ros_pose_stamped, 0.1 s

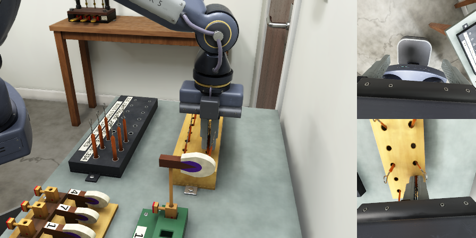R 392 -590 70, 0 0 -100, 65 -76 0, 5. L 377 -5 286, 0 0 -100, 0 -100 0, 110. Camera 23 -953 417, 54 68 -50, 78 -63 0
right_pose: {position: {x: 0.3916, y: -0.5902, z: 0.0701}, orientation: {x: -0.937, y: -0.349, z: -0.002, w: 0.001}}
right_gripper: {position: 0.0045}
left_pose: {position: {x: 0.3775, y: -0.0050, z: 0.2857}, orientation: {x: -1.000, y: 0.000, z: 0.001, w: 0.001}}
left_gripper: {position: 0.1100}

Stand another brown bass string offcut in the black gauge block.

right_pose: {position: {x: 0.3917, y: -0.5905, z: 0.0769}, orientation: {x: -0.937, y: -0.349, z: -0.002, w: 0.001}}
right_gripper: {position: 0.0002}
left_pose: {position: {x: 0.3777, y: -0.0049, z: 0.2856}, orientation: {x: -1.000, y: 0.000, z: 0.001, w: 0.000}}
